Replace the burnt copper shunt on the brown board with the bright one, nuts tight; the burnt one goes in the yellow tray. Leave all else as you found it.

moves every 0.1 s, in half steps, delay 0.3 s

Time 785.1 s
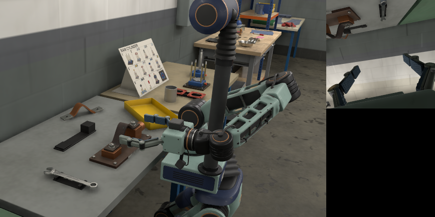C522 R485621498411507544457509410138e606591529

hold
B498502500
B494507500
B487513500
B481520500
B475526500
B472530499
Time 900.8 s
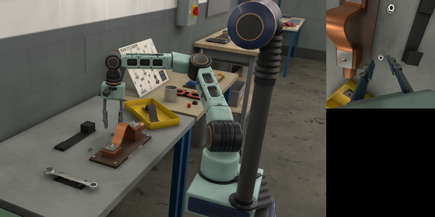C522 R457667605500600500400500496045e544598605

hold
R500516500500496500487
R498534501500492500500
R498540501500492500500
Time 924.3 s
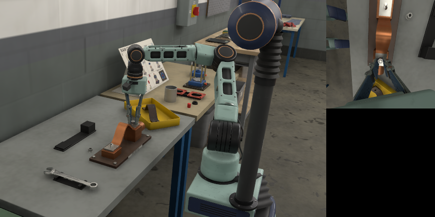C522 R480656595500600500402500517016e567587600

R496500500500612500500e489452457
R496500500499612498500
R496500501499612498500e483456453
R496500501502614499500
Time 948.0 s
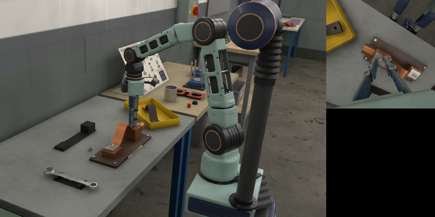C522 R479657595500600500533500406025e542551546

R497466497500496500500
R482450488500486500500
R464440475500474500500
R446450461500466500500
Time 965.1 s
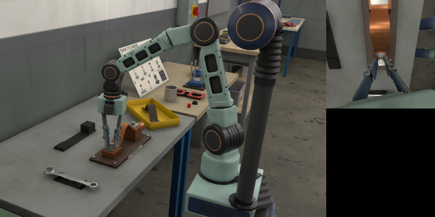C522 R462663556499600500598501482024e539552545

R502504499500404500500
R503504501500386500500
R501504502500386500500e502506527
R500500500500386500500
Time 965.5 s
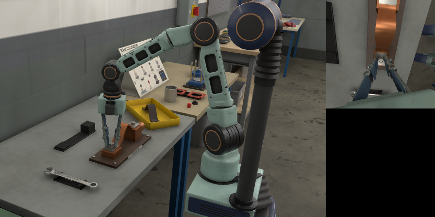C522 R462663556499600500600501505024e539552545

R501500502500388500500
R500500500498390501500
R500500500498388501500e504510533
R500500500500388500500
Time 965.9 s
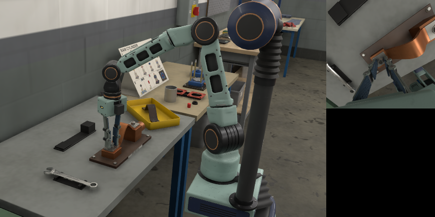C522 R462663556500600500562500578024e540553550

R500500500501390502500
R500500500501390502500e506516543
R500500500500388500500
R498500501500388500500
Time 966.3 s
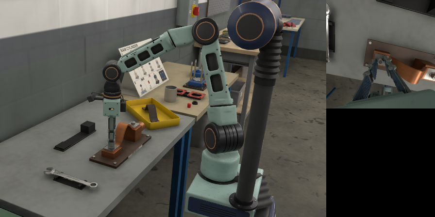C522 R462663556500600500484500599024e541555556

R500500500500390500500
R500500500500388500500e505532556
R500500500500388500500
R500500500498390501500
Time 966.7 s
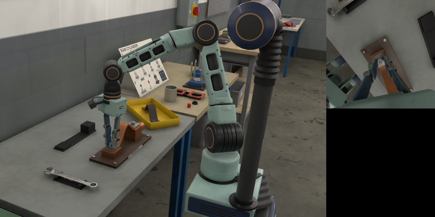C522 R462663556500600500416500554024e542559566

R500500500499388503500
R501502502501388502500
R500502500500398500500e492546550
R500500500500434500500
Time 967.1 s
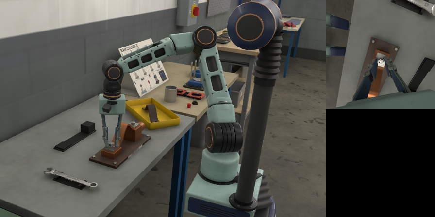C522 R462663556500600499407499463024e543568580

hold
hold
R499502498500500500485
hold
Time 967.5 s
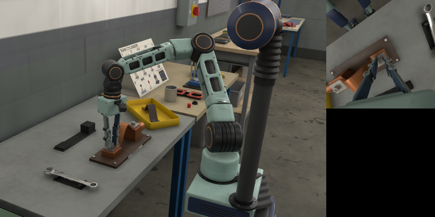C522 R462663557500600500436499423024e542575587

R500500500
hold
hold
hold
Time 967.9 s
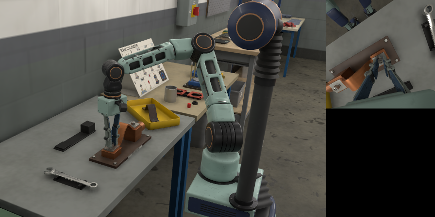C522 R462663556499600500436499423017e542575587

R500502500500508500500
R500502500500548500500
R500502500499590498500
R500502500499608498500e502458452
R500502500499610498500
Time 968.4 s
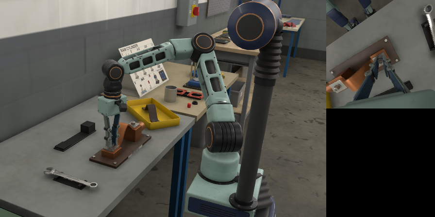C522 R462663556499600500435499424016e542574587

R500502500501610497500
R500502500501612497500e497464443
R500502500502612499500
R500502500501612497500
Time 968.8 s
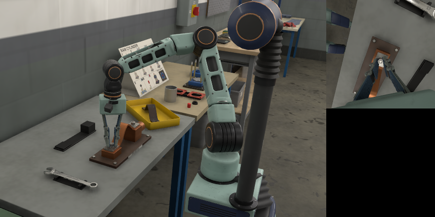C522 R462663556499600499401499488016e543566577

R500504500501610497500e491478454
R500504500501612497500
R498504501499612498500
R498504501499612498500
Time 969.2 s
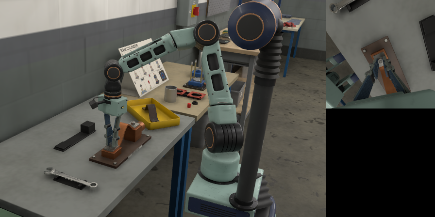C522 R462663556500600499432500573016e542557562

R498504501501612497500e492492469
R498504501501612497500
R498504501500612500500
R498504501500610500500
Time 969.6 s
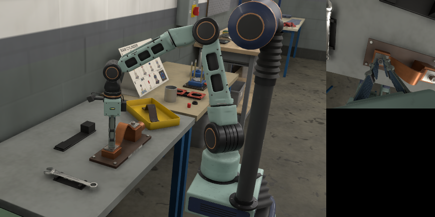C522 R462663556500600499509501600016e540554554

R498504501501610497500e494496485
R498504501501612497500
R498504501500610500500
R500504500500602500500
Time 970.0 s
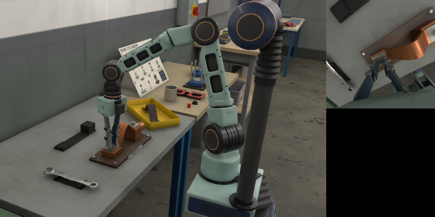C522 R462663556500600499573501568016e539553549

R500504500502564499500
R500504500502524499515
R500504500500504500509
hold
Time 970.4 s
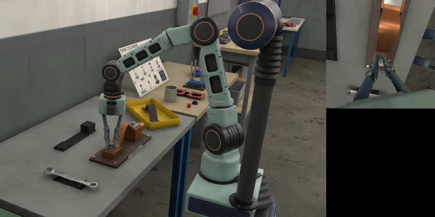C522 R462663556499600499599501487016e539552544

R500504500499498498500
R500504500499490498500
R500504500500450500500
R503504501501410502500e505504519
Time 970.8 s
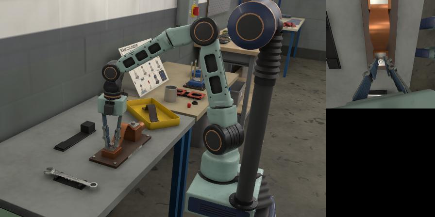C522 R462663556499600500598501481025e539552544

R501504502500390500500
R500500500500386500500
R499498498501388502500
R502500499501386502500
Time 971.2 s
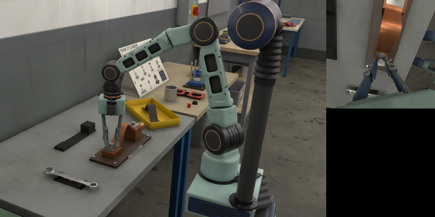C522 R462664556499600500597501526025e539553548

R500500500500388500500e504508531
R498500501500390500500
R499500503500388500500
R500500500500388500500
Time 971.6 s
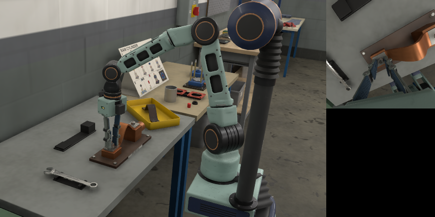C522 R462664556499600500545500589025e540554552

R500500500500388500500e506516543
R500500500498388501500
R500500500498388501500
R500500500501388502500e505526552
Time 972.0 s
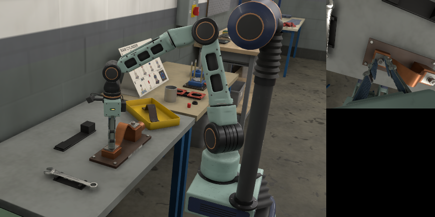C522 R462663556500600500464500593025e541556560

R500502500501390502500
R501502502500388500500
R500500500500388500500
R499500498500390500500
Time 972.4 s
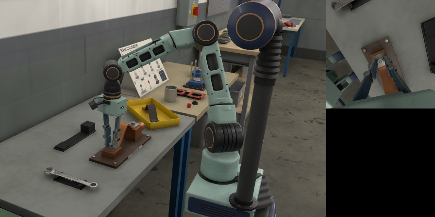C522 R462663556500600500411500545025e542560568

R500500500500388500500e497546557
R500500500498396501500
R501502502498436501500
R500502500
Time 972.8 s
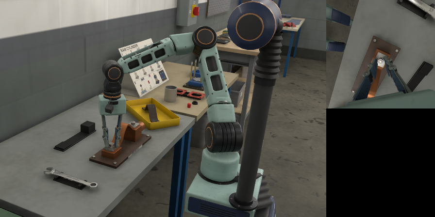C522 R462663556500600500411500454025e542571583

hold
R500500500500500500484
hold
hold
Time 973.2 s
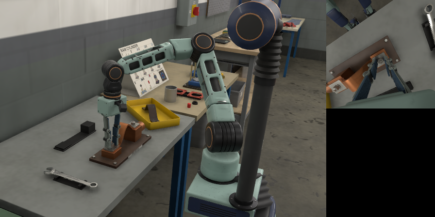C522 R462664556500600499436499423025e542574587

hold
hold
hold
hold
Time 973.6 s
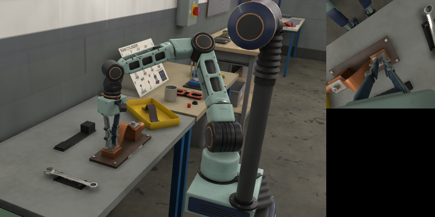C522 R462663556500600499436499423016e542574587

hold
R500502500500548500500
R502502499502594499500
R502502499502612499500e504456449
R500502500499610498500
R499502498499612498500
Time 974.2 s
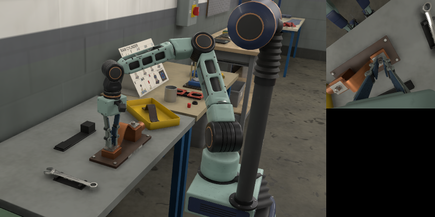C522 R462663556500600499420499441016e542570582

R499502498501612497500
R499502498501612497500
R499502498501612497500e494474446
R499502498501612497500
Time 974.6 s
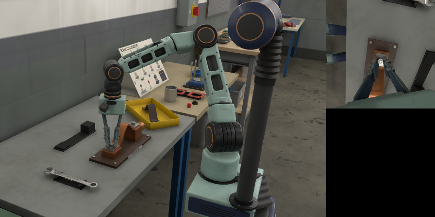C522 R462663557499600499402500519016e542561571

R497504499499610498500
R497504499499610498500
R497504499500612500500e493488466
R497504499499612498500
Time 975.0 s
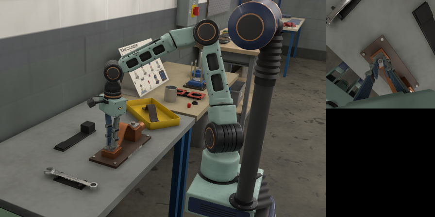C522 R462663556500600500441500580016e542557562

R498504501499612498500
R498504501502610499500
R498504501502612499500
R498504501499610498500e494498485
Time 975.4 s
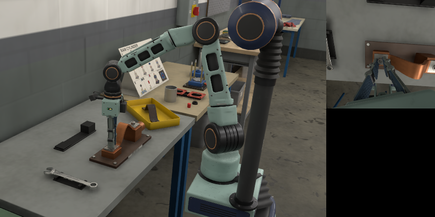C522 R462663556500600499520501598016e540554554

R498504501499612498500
R498504501501612497500
R499504503502604499500
R499504503502566499500
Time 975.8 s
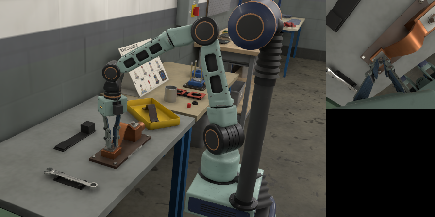C522 R462663556500600499591501542016e539553547

R499504503500524500514
R501504502500504500508
R501504502
hold
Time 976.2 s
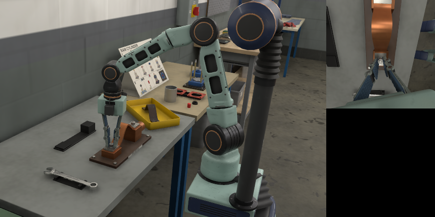C522 R462663556499600499599500483016e538552544

R500504500502490499500
R500504500500450500500e500504515
R501504502500410500500
R501504504500390500500
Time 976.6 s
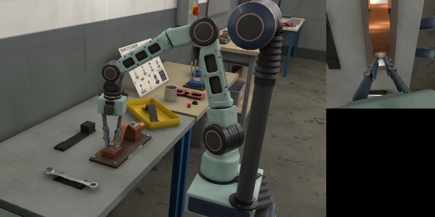C522 R462663556499600499598501482024e538552544

R500504500500386500500
R499500498500384500500e504506526
R500500500501386502500
R501500502498388501500
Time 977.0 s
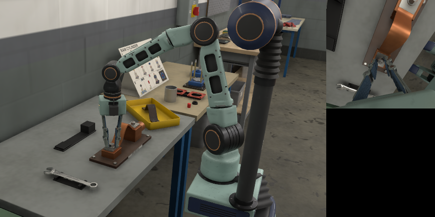C522 R462664557500600500594500535024e539553547

R500500500500390500500
R498500501500390500500e505510535
R500500500500388500500
R501500502499388503500
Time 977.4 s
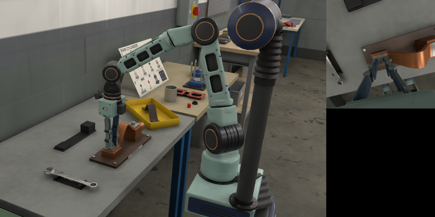C522 R462664556500600499525501597024e540554554

R502500499499388503500e509516544
R502500499500390500500
R498500501500390500500
R498500501500388500500e502532555
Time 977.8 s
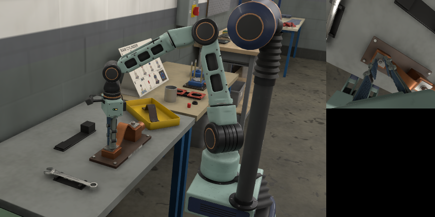C522 R462664556500600500454500589024e541556560

R500500500501388502500
R500500500501388502500
R502500499500388500500e498542559
R500502500500388500500
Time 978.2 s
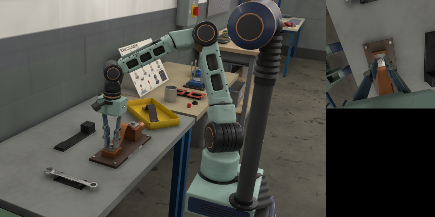C522 R462664556500600500403500525024e542562571

R498502501500396500500
R500500500500436500500
R500500500500476500500
hold
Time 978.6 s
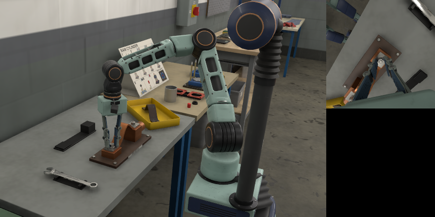C522 R462664556500600500417500445024e542570583

R500500500500500500485
R500500500
hold
hold
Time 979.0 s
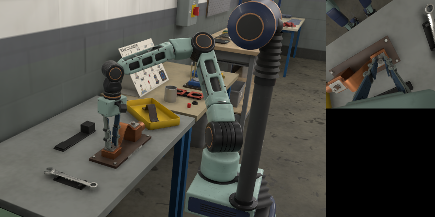C522 R462664556500600500436500423024e542574586

hold
hold
R500502500500508500500
R500502500500548500500
